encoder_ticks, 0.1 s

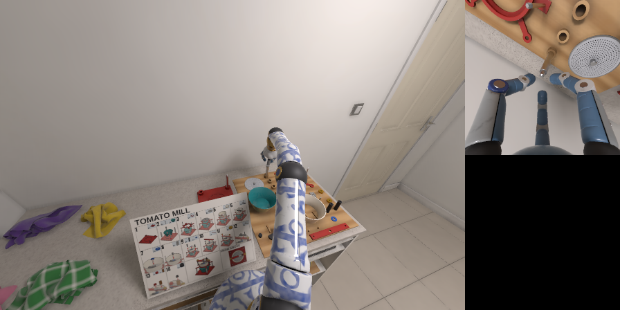R joints 34 60 22 42 -20 60 -108, 703 -320 1026, 32 -14 -94, 5 99 -13, 29, tips 0 -22 146, 19 11 146, -19 11 147. Torso joints 579. Base. Camera 24 124 1621, 78 -24 -57, -30 -96 0
2440,2726,2294,2526,1819,2736,818,29,0,-22,146,19,11,146,-19,11,147,579,0,0,2048

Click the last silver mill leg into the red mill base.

2443,2738,2292,2508,1818,2733,812,28,0,-22,147,19,11,146,-20,11,147,579,0,0,2048
